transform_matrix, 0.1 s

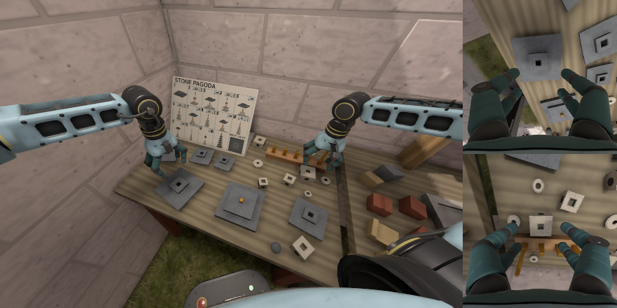R 413 -411 817, 0 0 -100, 52 86 0, 63, tips 19 -41 131, 19 39 131, -19 39 131, -19 -39 131. L 493 103 851, 0 0 -100, 60 -80 0, 62, tips 19 40 131, 19 -39 132, -19 -39 132, -19 38 132. Base. Camera 131 -20 1252, 66 -16 -73, -23 -97 0
right matrix: -0.855 0.518 -0.004 0.413 0.518 0.855 -0.001 -0.411 0.003 -0.003 -1.000 0.817; gripper: 0.063; thumb: 0.019 -0.041 0.131; index: 0.019 0.039 0.131; middle: -0.019 0.039 0.131; ring: -0.019 -0.039 0.131
left matrix: 0.804 0.595 0.001 0.493 0.595 -0.804 -0.001 0.103 0.000 0.002 -1.000 0.851; gripper: 0.062; thumb: 0.019 0.040 0.131; index: 0.019 -0.039 0.132; middle: -0.019 -0.039 0.132; ring: -0.019 0.038 0.132
base: 0.000 0.000 0.000

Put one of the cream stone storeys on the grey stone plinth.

right matrix: -0.848 0.530 0.004 0.426 0.530 0.848 -0.003 -0.418 -0.005 0.000 -1.000 0.781; gripper: 0.068; thumb: 0.019 -0.042 0.131; index: 0.019 0.042 0.131; middle: -0.019 0.042 0.131; ring: -0.019 -0.042 0.131
left matrix: 0.745 0.667 0.001 0.490 0.667 -0.745 0.002 0.104 0.002 -0.001 -1.000 0.814; gripper: 0.066; thumb: 0.019 0.041 0.131; index: 0.019 -0.041 0.132; middle: -0.019 -0.041 0.132; ring: -0.019 0.041 0.132
